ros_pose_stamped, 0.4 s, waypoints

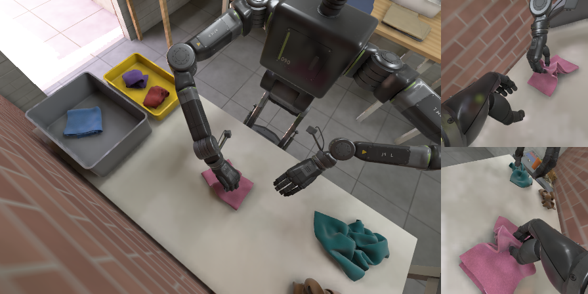R 465 31 48, 0 2 -100, 0 100 2, 7, tips 15 41 122, 21 63 125, 3 62 125, -13 59 122, -27 59 110. L 377 202 152, 22 -10 -97, -90 37 -24, 49, tips 15 -15 124, 21 -79 125, 4 -80 126, -13 -79 121, -27 -82 109. Base. Camera 719 106 892, -38 -20 -90, -60 80 7
right_pose: {position: {x: 0.4649, y: 0.0310, z: 0.0484}, orientation: {x: -0.002, y: -1.000, z: -0.008, w: 0.000}}
right_gripper: {position: 0.0066}
right_thumb: {thumb_x: 0.0150, thumb_y: 0.0413, thumb_z: 0.1219}
right_index: {index_x: 0.0206, index_y: 0.0634, index_z: 0.1254}
right_middle: {middle_x: 0.0032, middle_y: 0.0624, middle_z: 0.1247}
right_ring: {ring_x: -0.0131, ring_y: 0.0589, ring_z: 0.1220}
right_little: {little_x: -0.0273, little_y: 0.0591, little_z: 0.1095}
left_pose: {position: {x: 0.3771, y: 0.2025, z: 0.1522}, orientation: {x: -0.552, y: 0.825, z: -0.104, w: 0.066}}
left_gripper: {position: 0.0495}
left_thumb: {thumb_x: 0.0147, thumb_y: -0.0149, thumb_z: 0.1244}
left_index: {index_x: 0.0213, index_y: -0.0792, index_z: 0.1253}
left_middle: {middle_x: 0.0042, middle_y: -0.0795, middle_z: 0.1256}
left_ring: {ring_x: -0.0128, ring_y: -0.0795, ring_z: 0.1215}
left_little: {little_x: -0.0274, little_y: -0.0818, little_z: 0.1094}
base: {forward: 0.0000, left: 0.0000, turn_left: 0.000}

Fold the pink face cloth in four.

right_pose: {position: {x: 0.4689, y: 0.0253, z: 0.0869}, orientation: {x: -0.003, y: -1.000, z: -0.009, w: 0.001}}
right_gripper: {position: 0.0000}
right_thumb: {thumb_x: 0.0186, thumb_y: 0.0668, thumb_z: 0.1091}
right_index: {index_x: 0.0198, index_y: 0.0442, index_z: 0.1180}
right_middle: {middle_x: 0.0041, middle_y: 0.0537, middle_z: 0.1212}
right_ring: {ring_x: -0.0129, ring_y: 0.0573, ring_z: 0.1215}
left_pose: {position: {x: 0.3770, y: 0.2026, z: 0.1521}, orientation: {x: -0.552, y: 0.825, z: -0.104, w: 0.066}}
left_gripper: {position: 0.0498}
left_thumb: {thumb_x: 0.0148, thumb_y: -0.0150, thumb_z: 0.1244}
left_index: {index_x: 0.0213, index_y: -0.0786, index_z: 0.1253}
left_middle: {middle_x: 0.0042, middle_y: -0.0797, middle_z: 0.1256}
left_ring: {ring_x: -0.0127, ring_y: -0.0789, ring_z: 0.1215}
left_little: {little_x: -0.0275, little_y: -0.0811, little_z: 0.1094}
base: {forward: -0.0001, left: -0.0002, turn_left: 0.000}
